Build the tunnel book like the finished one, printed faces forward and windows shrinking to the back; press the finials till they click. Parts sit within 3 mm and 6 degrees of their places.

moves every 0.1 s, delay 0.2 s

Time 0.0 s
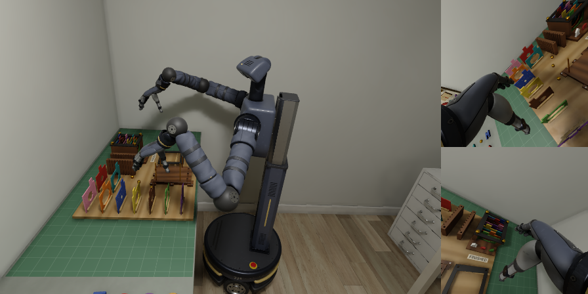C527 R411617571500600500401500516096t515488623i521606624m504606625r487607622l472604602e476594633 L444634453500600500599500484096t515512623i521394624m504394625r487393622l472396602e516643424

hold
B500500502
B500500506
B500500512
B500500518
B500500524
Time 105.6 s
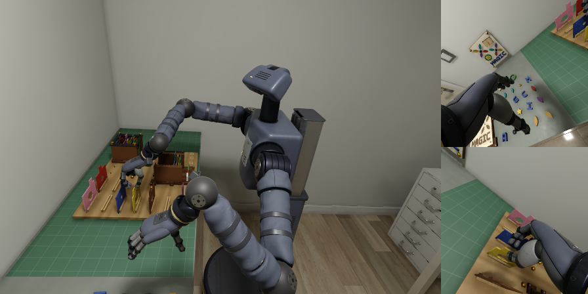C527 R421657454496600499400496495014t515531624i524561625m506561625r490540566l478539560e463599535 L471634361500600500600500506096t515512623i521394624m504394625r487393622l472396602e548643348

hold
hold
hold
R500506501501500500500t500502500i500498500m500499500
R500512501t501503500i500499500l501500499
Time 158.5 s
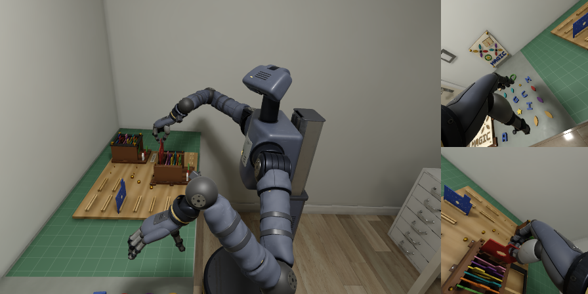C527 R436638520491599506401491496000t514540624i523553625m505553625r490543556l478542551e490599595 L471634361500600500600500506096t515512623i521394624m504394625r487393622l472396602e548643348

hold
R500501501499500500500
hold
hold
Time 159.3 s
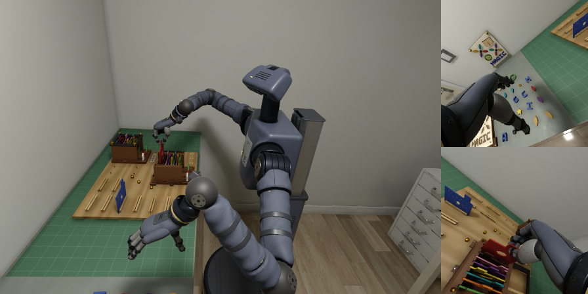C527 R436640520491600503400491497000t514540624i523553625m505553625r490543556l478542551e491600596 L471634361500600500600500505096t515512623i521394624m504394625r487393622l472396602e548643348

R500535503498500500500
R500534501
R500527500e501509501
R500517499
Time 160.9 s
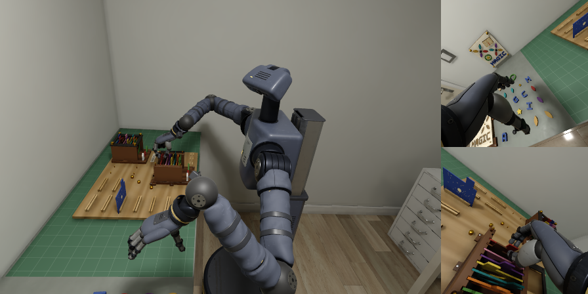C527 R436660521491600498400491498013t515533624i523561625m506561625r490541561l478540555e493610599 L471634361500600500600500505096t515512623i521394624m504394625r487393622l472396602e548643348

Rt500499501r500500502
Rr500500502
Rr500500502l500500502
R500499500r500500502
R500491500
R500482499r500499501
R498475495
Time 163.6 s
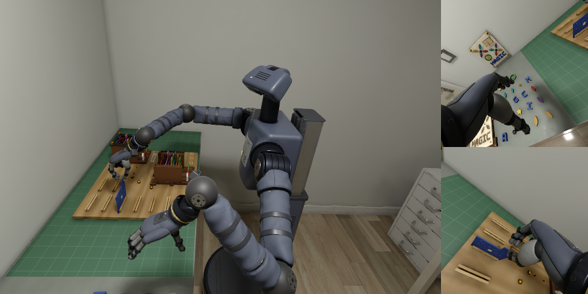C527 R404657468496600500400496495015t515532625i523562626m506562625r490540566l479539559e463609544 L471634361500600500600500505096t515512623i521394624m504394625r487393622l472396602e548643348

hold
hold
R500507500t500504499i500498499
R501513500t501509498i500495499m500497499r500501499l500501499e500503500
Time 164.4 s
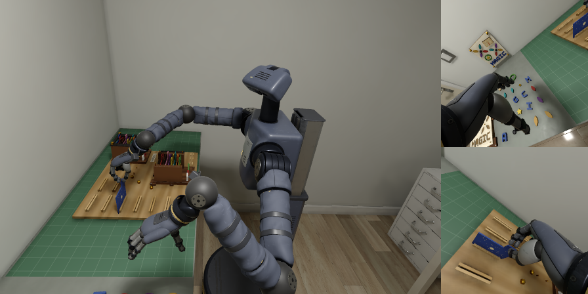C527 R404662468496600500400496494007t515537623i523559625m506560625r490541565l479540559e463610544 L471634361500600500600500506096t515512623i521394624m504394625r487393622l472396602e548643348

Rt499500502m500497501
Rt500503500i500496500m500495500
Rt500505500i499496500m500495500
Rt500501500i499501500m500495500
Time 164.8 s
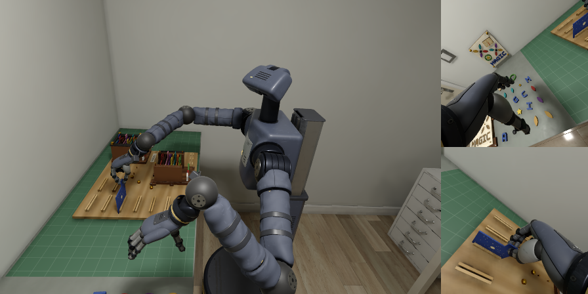C527 R404664468496600500400496494002t515538625i524555625m506557625r490540566l479539560e463611544 L471634361500600500600500505096t515512623i521394624m504394625r487393622l472396602e548643348

Rt501509497i499498499m500498498r500500499l500500499
Rt501515494i499495497m499496496r500500497l500500497
Rt501514495i499494498m499496497r500500498l500500498
R501500500t500503500i499498500m500497500r500500501l500500501
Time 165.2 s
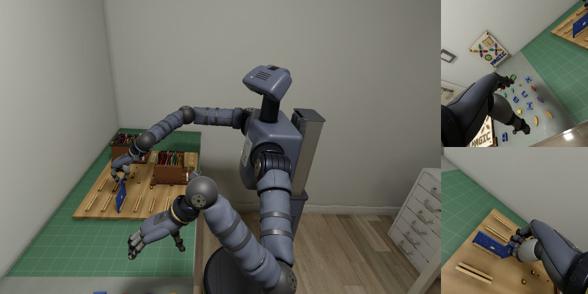C527 R404664468496600500400496494000t515540625i524555625m507554626r490540565l479539559e463611544 L471634361500600500600500505096t515512623i521394624m504394625r487393622l472396602e548643348

Rt500502500i499499500m500499500
R501500500t501509497i499496499m500496498r499500500l501500500
Rt502517493i499494497m499494496r500500497l501500497
Rt502519492i498492496m499492495
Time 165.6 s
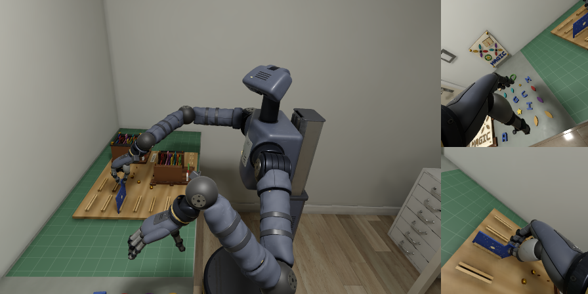C527 R404664468496600500400496494000t515540625i523555626m507555626r490540565l478539559e463611544 L471634361500600500600500505096t515512623i521394624m504394625r487393622l472396602e548643348

Ri498491497m499491496r500500497
Ri498491497r500500497l500500498
Rl500500498
Rr500500497l500501498
hold
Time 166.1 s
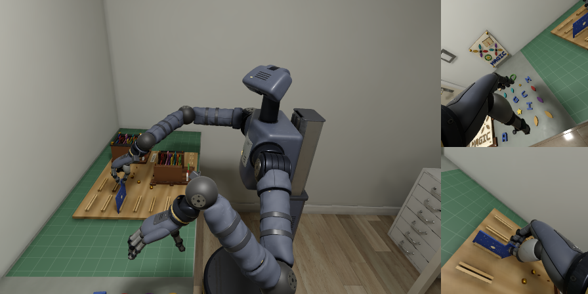C527 R404664468496600500400496494000t515542624i523555626m506555625r490540561l479540556e463611545 L471634361500600500600500505096t515512623i521394624m504394625r487393622l472396602e548643348

Rr500501497l500501498
hold
hold
R500490500r500501499l500501498
R501479501
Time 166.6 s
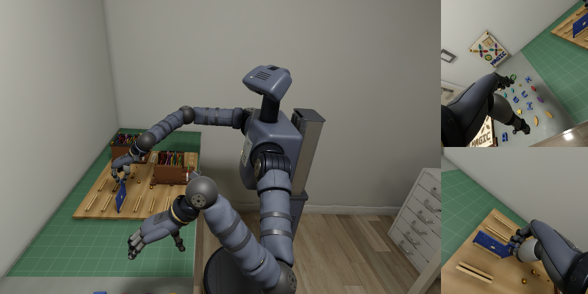C527 R404664468496600500400496494000t515542624i523554626m506554625r490541558l478541553e463611545 L471634361500600500600500505096t515512623i521394624m504394625r487393622l472396602e548643348

R504472507
R507471514r499501499
R513473526501500500500e505483526
R518478537502500501500e509484537
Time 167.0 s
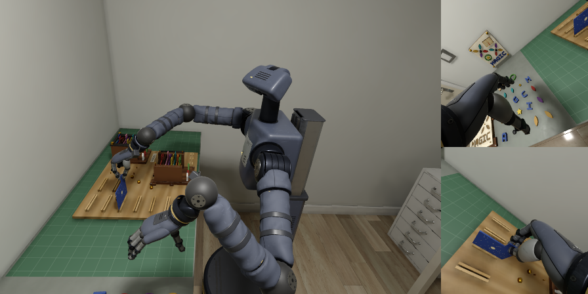C527 R405656469496600500400496494000t515542624i523554626m506554625r490542557l478542551e464608546 L471634360500600500600500506096t515512623i521394624m504394625r487393622l472396602e548643348

R520479543e513488543
R521480545501500500500e516490543
R522479545502500500500
R522479544
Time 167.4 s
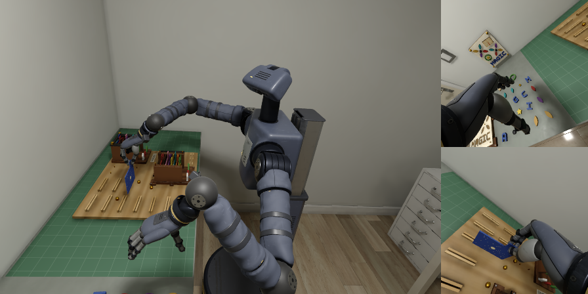C527 R412646484494600502400494494000t515542624i523554626m506554625r490542556l478542551e467602561 L471634361500600500600500505096t515512623i521394624m504394625r487393622l472396602e548644348

R522479544502500500500
R521479544
R520481542502500500500e528492536
R519483539
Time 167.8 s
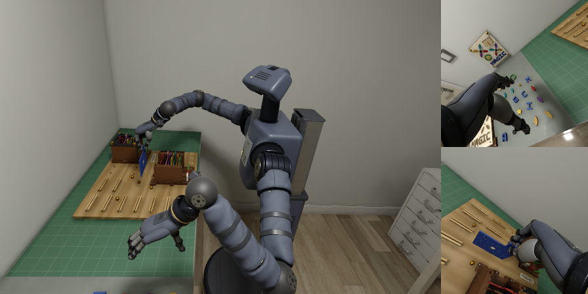C527 R421636504493600504400493494000t515542624i523554626m506554625r490542556l478542551e477598580 L471634361500600500600500505096t515512623i521394624m504394625r487393622l472396602e548643348

R517492534
R514501529501500500500
R509509520
R505512510
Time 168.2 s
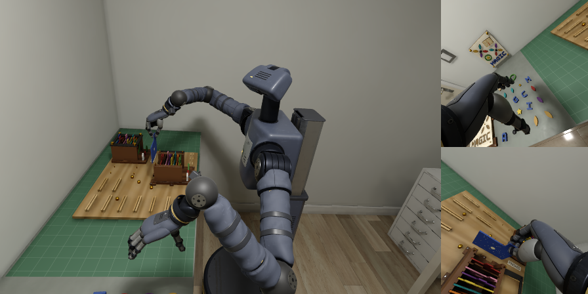C527 R430630521492600506400493494000t515542624i523554626m506554625r490542556l478542551e489597594 L471634361500600500600500505096t515512623i521394624m504394625r487393622l472396602e548643348

R502508503
R500503501
hold
hold
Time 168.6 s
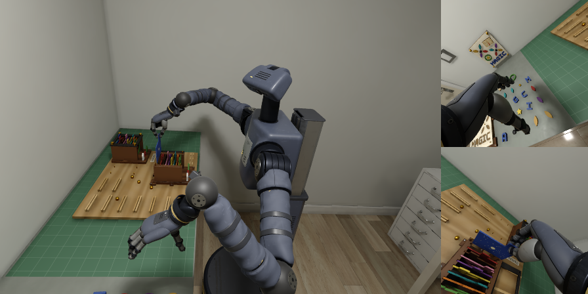C527 R432634527492599506400493494000t515542624i523554626m506554625r490542556l478542551e494599599 L471634361500600500600500505096t515512623i521394624m504394625r487393622l472396602e548643348

hold
hold
R501501501499499500500
R502502501
R502504501
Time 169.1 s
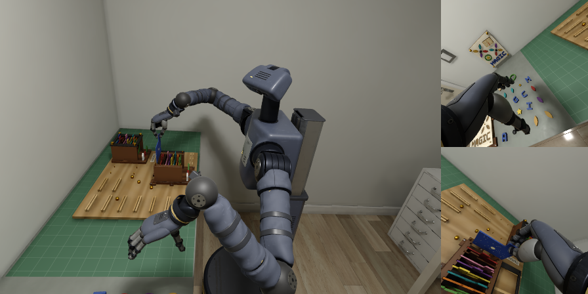C527 R432634527492600506400493494000t515542624i523554626m506554625r490542556l478542551e494599599 L471634361500600500600500505096t515512623i521394624m504394625r487393622l472396602e548643348

R500505500
R500505500t501517493m499491495r500501500
R500504499
R500504498
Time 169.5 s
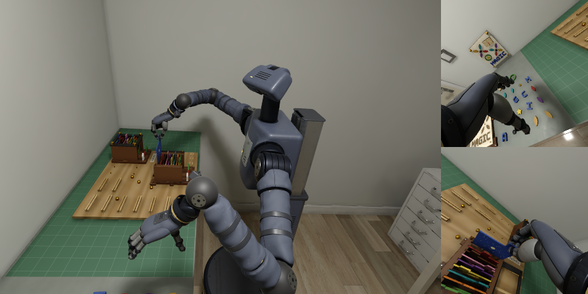C527 R433636527492600506401493493000t515542624i523554626m506554625r490542556l478542551e495600600 L471634361500600500600500505096t515512623i521394624m504394625r487393622l472396602e548643348

R500504498499500500500
R500504501498500500500
R501504502498500500500
R501503502
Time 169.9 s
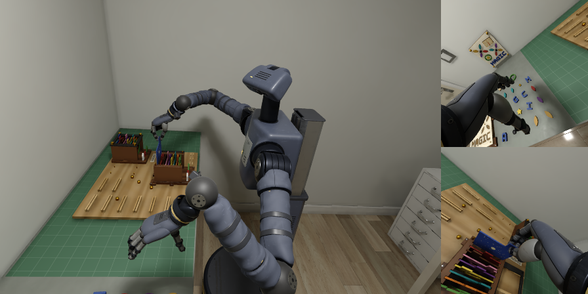C527 R433638526492600505401493493000t514541624i523554626m505554625r490543556l478542551e494601599 L471634361500600500600500505096t515512623i521394624m504394625r487393622l472396602e548643348

R500501501
hold
hold
hold
R500507503497500500500
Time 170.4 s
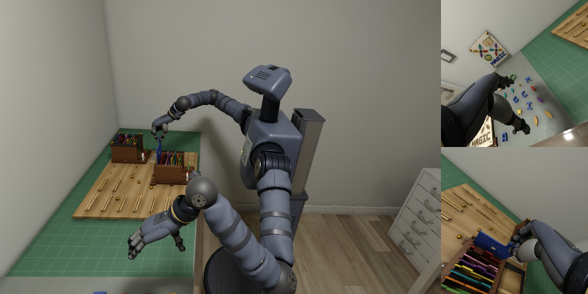C527 R433639527492600503401493493000t514541624i523554626m505554625r490543556l478542551e495602600 L471634361500600500600500505096t515512623i521394624m504394625r487393622l472396602e548643348

R500517506494499500500
R500529505495499500500e511511508
R500536503e506511505
R500534501499500500500e502510502
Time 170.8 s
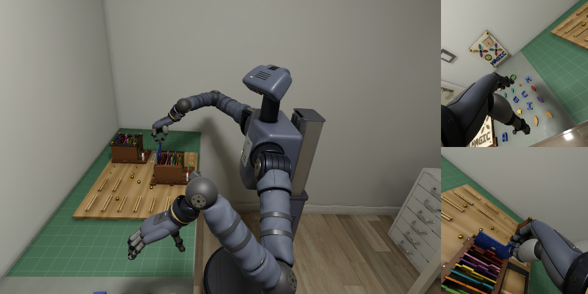C527 R433644528492600498401492493000t514541624i523554626m505554625r490543556l478542551e498604602 L471634361500600500600500505096t515512623i521394624m504394625r487393622l472396602e548643348

R500529499
R500519499
R500511500t501513495i499493497m500494497
Rt500504499i500498499m500498499
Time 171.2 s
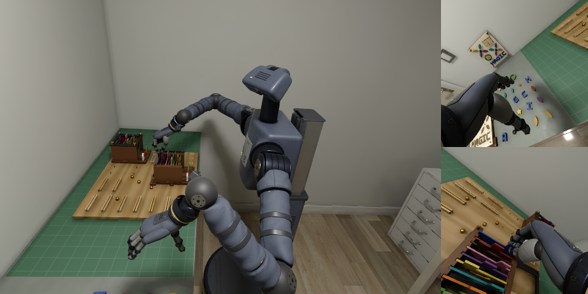C527 R433658528493600497401493493000t514541624i523554626m505554625r490543556l478542551e499609604 L471634361500600500600500506096t515512623i521394624m504394625r487393622l472396602e548644348

Rt500499500i500501500m500501500
Rt500498500i500502500m500502500
R500500500t500497500i500503500m500503500
Rt500496500i500504500m500504500
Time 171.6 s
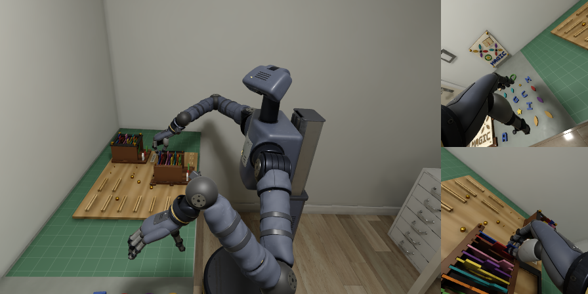C527 R432660528493600497401492493001t514539625i524555626m505555625r490543556l478542551e499610604 L471634361500600500600500506096t515512623i521394624m504394625r487393622l472396602e548643348

Rt500493500i500506500m500506500r500498503l500498504
Ri500504500m501504500r500499503l500499503
Rt501496500r500498507l501498506
Rr500500504l501500503
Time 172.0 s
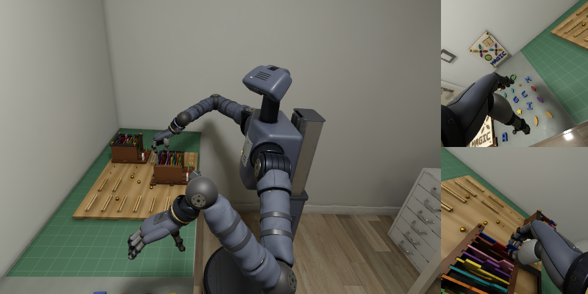C527 R432660528493600497401492493011t514534625i524561625m505561625r490542558l478541553e499610604 L471634361500600500600500505096t515512623i521394624m504394625r487393622l472396602e548643348

Rr500500504l500500503
Rr500500502l500500502
Rr500500502
hold
Rr500499501l501500501
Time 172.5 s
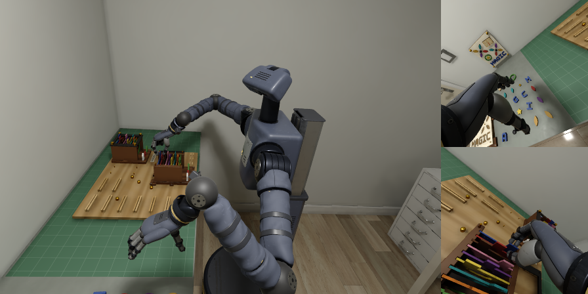C527 R432660528493600497401492493015t515532625i524562625m506562625r490541564l478540558e499610604 L471634361500600500600500505096t515512623i521394624m504394625r487393622l472396602e548643348

R500498500t500496500i500504500m500504500r500499501
R500490500t500490500i500511500m500511500
R500481501i500510500r500500501
R499474507500500499500
R497473514500499498500
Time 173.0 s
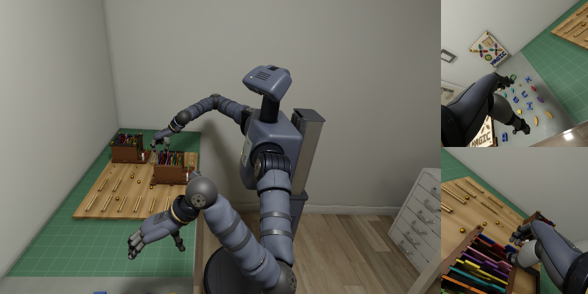C527 R432657529493600497401492493028t515526625i524568625m506568625r490540565l479540559e499609604 L471634361500600500600500505096t515512623i521394624m504394625r487393622l472396602e548644348

R494482523501499497500
R491496530501500496500l500499501
R491514531501500496500
R492529529501499496500
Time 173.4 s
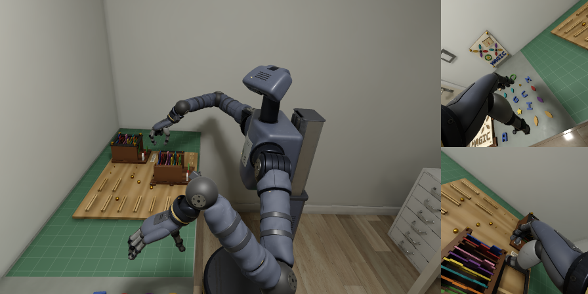C527 R431648536496600498400496492035t515522625i524572625m506573625r490540566l479540559e503606606 L471634361500600500600500505096t515512623i521394624m504394625r487393622l472396602e548643348

R493538527501499496500
R493542526501499497500e508507504
R494545524501500498500e505507502
R495544520501500498500
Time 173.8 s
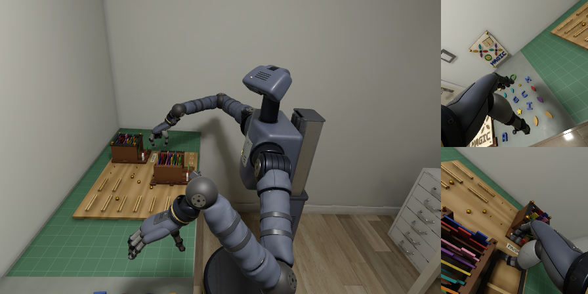C527 R427661549502600499400502491036t515522625i524572625m506573625r490540566l479539560e508609608 L471634361500600500600500506096t515512623i521394624m504394625r487393622l472396602e548644348

R497535513
R498522507
R499510502501500500500
R500503500
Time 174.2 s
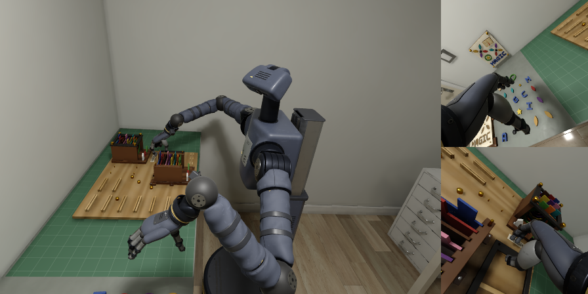C527 R425678556505600500401505490036t515522625i524572625m506573625r490540566l479539560e509613609 L471634361500600500600500505096t515512623i521394624m504394625r487393622l472396602e548643348

R500500500500500500500
hold
hold
R500507500t500503500i500499500m500499500
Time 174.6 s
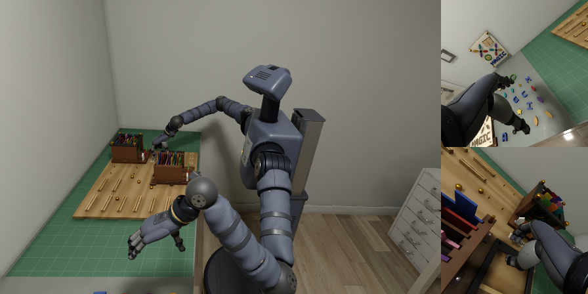C527 R425680557505600501401505490036t515522625i524572625m506573625r490540566l479539560e509613609 L471634361500600500600500505096t515512623i521394624m504394625r487393622l472396602e548643348

R500514499t501510498i500495499m500496499r500500498l500501498
R501516499t500504500i500498500m500498500r500499500l500501500
R501514500t500509498i499495499m500495499r500500498l500501498
R500508501t499501501i500497501m500496501r500500501l501500501
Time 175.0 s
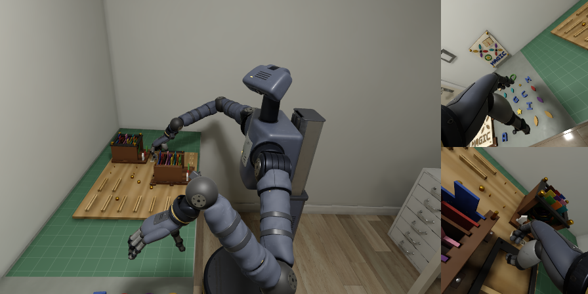C527 R425684556505600500401505490027t516527624i524570625m506570625r490540565l478539559e508614608 L471634361500600500600500506096t515512623i521394624m504394625r487393622l472396602e548643348

Rt500502500i500496500m500496500
Rt500496501i500497501m500496501
Ri500495500m500495500
Ri500495500m500495500
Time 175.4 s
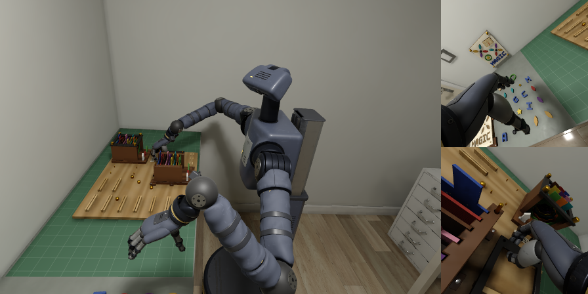C527 R425686557505600501401505490022t515529624i524566625m506566625r490540566l479539560e508616608 L471634361500600500600500505096t515512623i521394624m504394625r487393622l472396602e548643348

Ri500493500m500499500
Ri500494500
Rt500508499i500497499m500497499
Rt501517496i499495497m500492497r500500497l500500498
